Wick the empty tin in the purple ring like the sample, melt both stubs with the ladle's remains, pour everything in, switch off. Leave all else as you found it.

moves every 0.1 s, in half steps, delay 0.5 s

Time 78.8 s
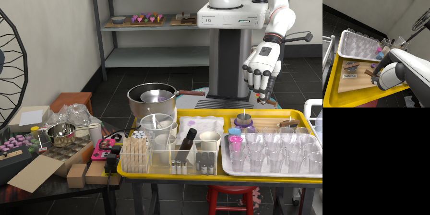C526 R584638535499600497436497423000t521552675i523582677m509564589r486561579l469560572e589482611

R473498499501534502500
R473500502500534500500
R474498501500534500500
R474498501501534502500
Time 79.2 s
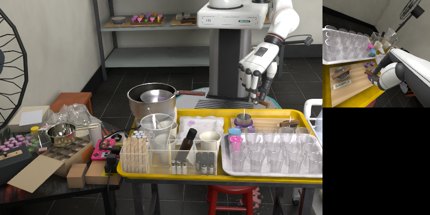C526 R578638535498600498418497443000t521552675i523582677m509564589r486561579l469560572e590485609

R474500501501534502500
R474500501500532500500
R479500500500526500500
R486510502500516500500
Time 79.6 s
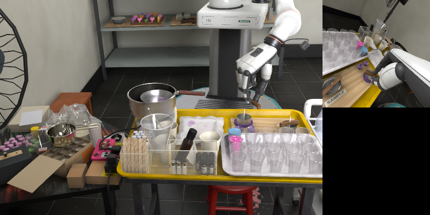C526 R573638535498600499406497466000t521552675i523582677m509564589r486561579l469560572e590488607

R493516501500508500500
R497514503501502502500
hold
hold
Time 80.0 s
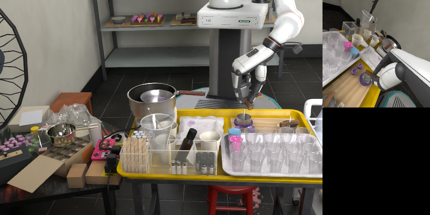C526 R567638535497600499400497491000t521552675i523582677m509564589r486561579l469560572e588491604

hold
R501502502
R504508502
R504510502
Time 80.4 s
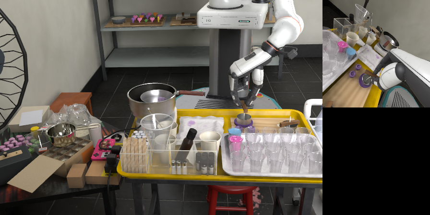C526 R565641535497600500400497499000t521552675i523582677m509564589r486561579l469560572e588495602

R501510502
R500510503
R500510503t500506499i501493498
R500510500
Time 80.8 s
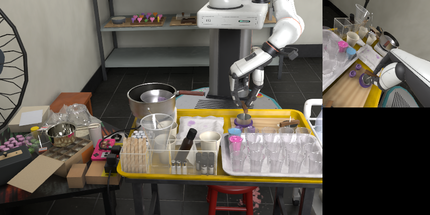C526 R566642535497600500400497499000t521552675i523582677m509564589r486561579l469560572e588495602

R500510500
R498514501t500508498i501492498
R498516501499500498500
R498518501
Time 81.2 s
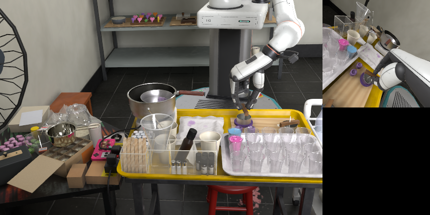C526 R566644535497600500400497499000t521552675i523582677m509564589r486561579l469560572e588497601

R500518503
hold
hold
hold
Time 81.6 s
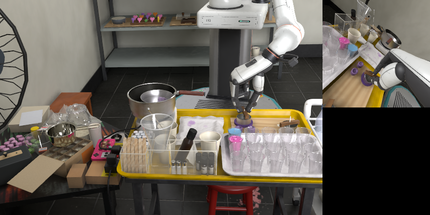C526 R566647535497600500400497499000t520552676i523581677m509564589r486561579l469560572e589499600

R498500504t501504499i501495499
R498498504t501500500i500499500
R498498501t500499500i500501500
Rt500498500i500501500
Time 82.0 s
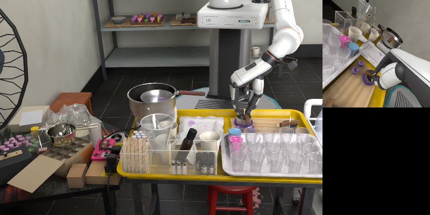C526 R566650535497600500400497499000t519553676i523582678m509564589r486561579l469560572e589501599

Rt500498500i500502500
R500494503t500497500
R500478503i499502499
R498462501t500498500m500500503r500499502l500499502
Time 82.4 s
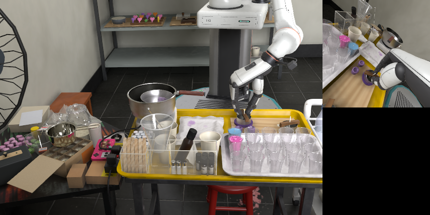C526 R566650535497600500400497499000t520552676i523583678m509564589r486561579l469560572e589501599

R498448501t501498501i499501500m500499507r500496505l501497504
R498444501i500501501m500496508r500497509l501497508
R500464503m500499509r500499506l501499504
R500488500t501499500r500499503l500500502
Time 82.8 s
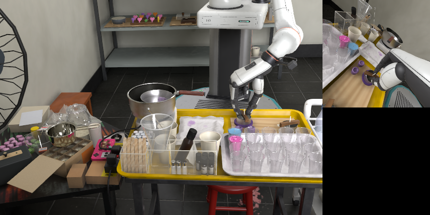C526 R566649535497600500400497499004t520549676i523585678m509564589r486561579l469560572e589501599

Rm499501506r500500503l500500502
R498498501m499499505
R495496507498500501500m500500503r500500503
R479496521493500504500m500501503r500500503l501500502
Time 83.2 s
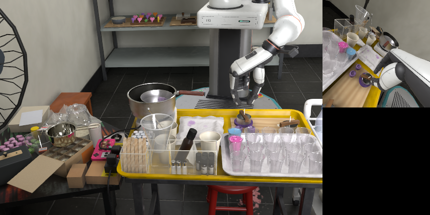C526 R566639535497600499400497499006t520547677i522587678m509561596r486558586l469557578e588494603

R459494538484500506500m500501502r500500503l501500502
R444492551479502510500r500500503l501500502
R439492558479502513500l500499502
R437494559478502514500
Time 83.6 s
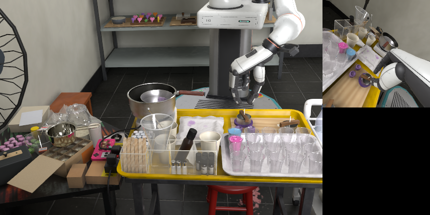C526 R566638535497600500400497499006t521546677i522586678m509561603r486558590l469557581e588493603

R438492556478502514500l500499501
R441494557479502513500l501500501
R444494554481502511500
R445494553481502511500
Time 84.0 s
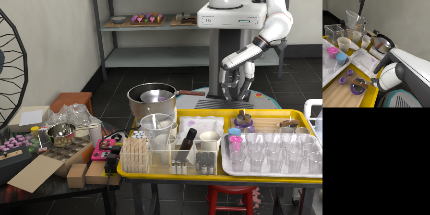C526 R557637543491599488400491500007t521546677i522586678m509562606r486558593l470557583e586488606

R442494552478500511500
R441494554478500511500
R438494554479500510500
R435494556478500508500
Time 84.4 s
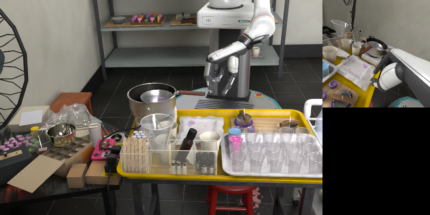C526 R544636554483595473401483502007t521546677i522586678m509562606r486557594l470555584e583484608

R433494557478498508500
R428498557478498505500
R421502552478498505500
R416512541478500505500
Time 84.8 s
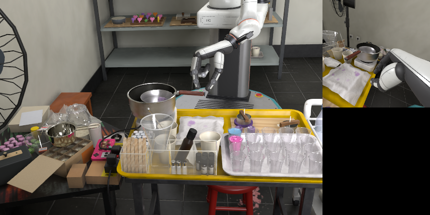C526 R531634564477588459403477505007t521546677i522586678m509562606r486557594l470556585e578485607

R413520528478500505500
R411526513481500506500
R410528506484500506500
R419526501488502505500
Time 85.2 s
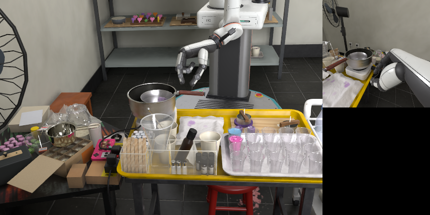C526 R516633575475580445404474506007t521546677i522586678m509562606r486557594l470556585e566490603

R435520501493502504500
R462510501495502504500
hold
hold
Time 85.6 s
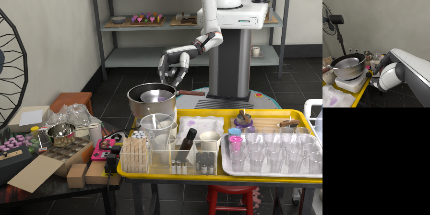C526 R498638579474571434404472508007t521546677i522586678m509562606r486557594l470556585e540502602

hold
hold
hold
R500500500
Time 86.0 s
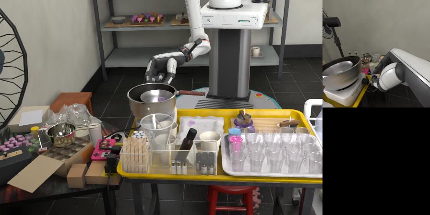C526 R486641580472566430405471510007t521546677i522586678m509562606r486558594l470556585e524511607

R502500499
hold
hold
hold
R499508490t500495500i499505500
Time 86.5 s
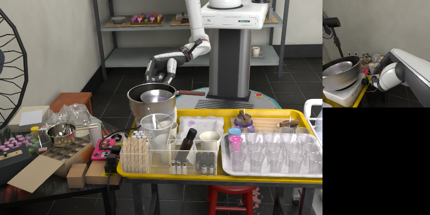C526 R486641580472566431405471511007t521546677i522586678m509562606r486557594l470556585e524511607

R500518479t500493500i499507500
R499522472
R499522474
R499520477
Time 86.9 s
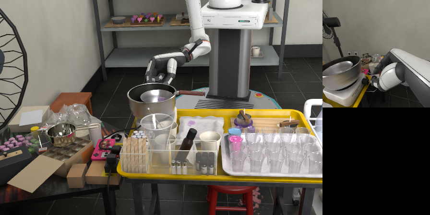C526 R486641579471566431405470511007t521546677i522586678m509562606r486558594l470556585e525511606

R497516479
R496514483
R495514485
R495512485
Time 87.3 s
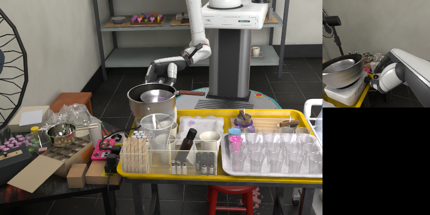C526 R486645575471566431405470511016t521540677i522592678m509562606r486558594l470556585e526514604

R494514487
R494512487
R495510488
R498506491
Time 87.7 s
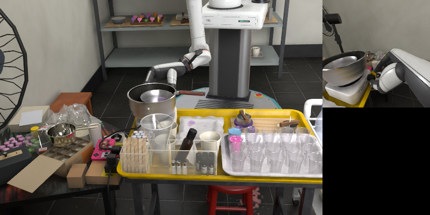C526 R485649570471566431405470511017t521539676i522592678m509562606r486558594l470556585e528518602

Rm499500500
Ri500501500
hold
Rt499501501i501496500
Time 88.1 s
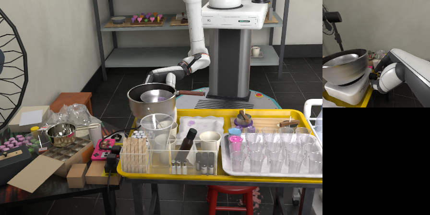C526 R484653567471566431405470511016t521540676i522592678m509562606r486558594l470556585e528521602

Rt499503501i501494500
Rt498504500i501494500
Rt498506500i500497500
Rt498501499
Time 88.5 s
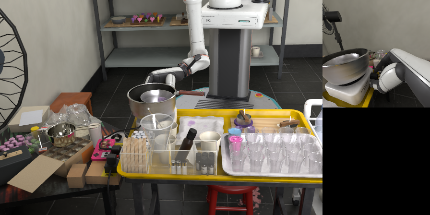C526 R484653566472566431405471511015t523541676i522592678m508562606r486558594l470556585e528521601

Rt499509497i501490497m500500498r500500498l500500498
Rt500517495i502482494m500499495r500500496l500500496
Rr500500496l501500496
Rt500510498i501490497m501500495r500500496l501501496
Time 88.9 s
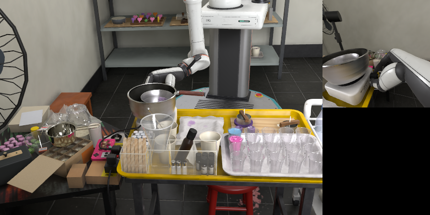C526 R484653566472566431405471511011t523543677i523588679m508562606r486558594l470556585e528521601

Rm501500495r500500496l501501496
Rr500500496
Rm500500496r500501496l500501497
Rm500500496r500501496l500501497
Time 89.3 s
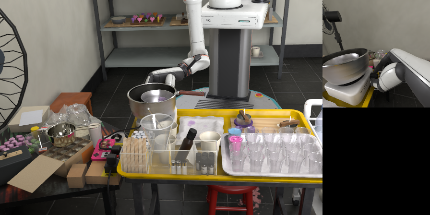C526 R484653566471566431405470511008t523545676i523586678m508562603r486557591l470556582e528521601

R498498501500500497500
R496498501498500486500m500500496r499501496l500501497
R494498502496500474500t500510497m500500496l500501497
R494498502497500469500t501511497i501489497m500501496r499501497
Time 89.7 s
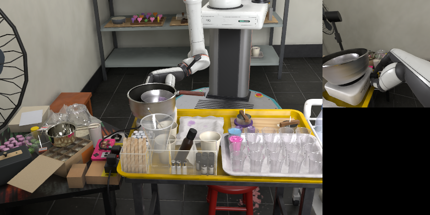C526 R484653566471566431405470511008t523545677i523587678m509562597r486557587l470557578e528521601

R493498501497498466500t501514496i501486496r500502498l500501499
R491498502500498466500t501516495i501484495m500502498
R491498502500498466500t501514496i502486495r500502499
R494498502498500467500t501516495i502485495
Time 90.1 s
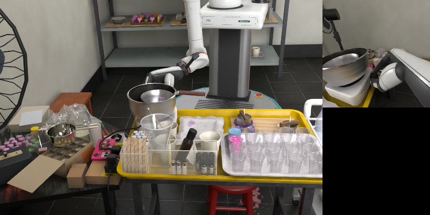C526 R484653566476567430403477511009t522544677i523587678m509562593r486558582l470558574e527519602

R494500502498500467500t502518495i503482494
R494500502498498467500t502520494i503480493
R491500502497498466500t501513496i502486496
R493500501497500466500t501515496i502484495
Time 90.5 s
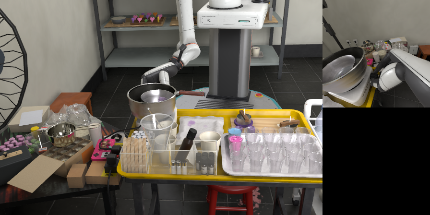C526 R483653566493569428401502511009t522545676i522586678m509564589r486560580l469559572e521510610

R494500502498500470500t502518495i503483495
R497500503500498482500t502521494i503480494
Rt503519495i503483495
R501498502t503521494i503481494
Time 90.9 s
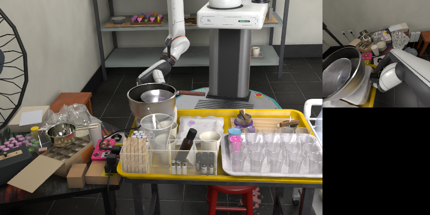C526 R482653566510567426404526511009t522545676i522586678m509564589r486561580l469560572e515503618

Rt503523493i503479493
Rt502517495i502484495
Rt500506499i500495499
Rt500499500i500501500
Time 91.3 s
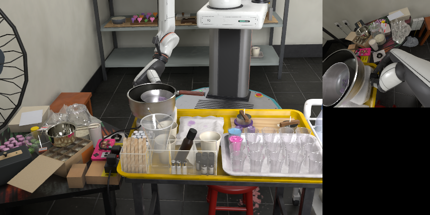C526 R482653566522563425410543510009t522544676i522585678m509564589r486561580l469560572e511500624

Rt500499500i500502500
Rt501499500i500502500
Rt500499500i499503500
Rt500497499i499505500
